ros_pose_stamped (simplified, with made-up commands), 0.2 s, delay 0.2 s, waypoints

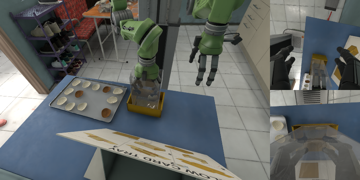R 408 30 114, 0 0 -100, 1 100 0, 41, tips 19 -28 146, 18 29 146, -18 29 147, -18 -28 147. L 356 227 216, 0 0 -100, 99 15 0, 120, tips 19 68 146, 18 -68 147, -18 -68 147, -18 68 146. Base. Camera 814 107 555, -65 -21 -73, -26 97 -5
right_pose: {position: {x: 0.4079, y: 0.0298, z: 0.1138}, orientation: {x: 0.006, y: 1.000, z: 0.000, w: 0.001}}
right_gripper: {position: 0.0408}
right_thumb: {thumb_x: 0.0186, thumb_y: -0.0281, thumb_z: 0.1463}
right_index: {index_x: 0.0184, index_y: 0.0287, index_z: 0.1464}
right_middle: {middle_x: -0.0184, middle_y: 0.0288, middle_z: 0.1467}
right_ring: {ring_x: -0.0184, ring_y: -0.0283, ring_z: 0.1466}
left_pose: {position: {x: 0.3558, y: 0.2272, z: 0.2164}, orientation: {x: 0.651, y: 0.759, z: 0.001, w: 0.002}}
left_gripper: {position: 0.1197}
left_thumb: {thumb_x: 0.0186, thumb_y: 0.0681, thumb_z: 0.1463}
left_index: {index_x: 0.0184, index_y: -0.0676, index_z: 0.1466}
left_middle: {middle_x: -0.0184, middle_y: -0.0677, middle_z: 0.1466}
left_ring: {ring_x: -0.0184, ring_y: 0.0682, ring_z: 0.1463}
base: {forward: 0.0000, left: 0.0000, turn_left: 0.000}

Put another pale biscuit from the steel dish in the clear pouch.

right_pose: {position: {x: 0.4079, y: 0.0298, z: 0.1338}, orientation: {x: 0.010, y: 1.000, z: 0.000, w: 0.002}}
right_gripper: {position: 0.0000}
right_thumb: {thumb_x: 0.0186, thumb_y: 0.0038, thumb_z: 0.1343}
right_index: {index_x: 0.0184, index_y: -0.0148, index_z: 0.1270}
right_middle: {middle_x: -0.0184, middle_y: -0.0151, middle_z: 0.1273}
right_ring: {ring_x: -0.0184, ring_y: 0.0151, ring_z: 0.1272}
left_pose: {position: {x: 0.3556, y: 0.2269, z: 0.2165}, orientation: {x: 0.654, y: 0.757, z: 0.004, w: 0.004}}
left_gripper: {position: 0.1202}
left_thumb: {thumb_x: 0.0187, thumb_y: 0.0681, thumb_z: 0.1463}
left_index: {index_x: 0.0184, index_y: -0.0672, index_z: 0.1470}
left_middle: {middle_x: -0.0184, middle_y: -0.0684, middle_z: 0.1464}
left_ring: {ring_x: -0.0184, ring_y: 0.0676, ring_z: 0.1461}
base: {forward: 0.0000, left: 0.0002, turn_left: 0.000}
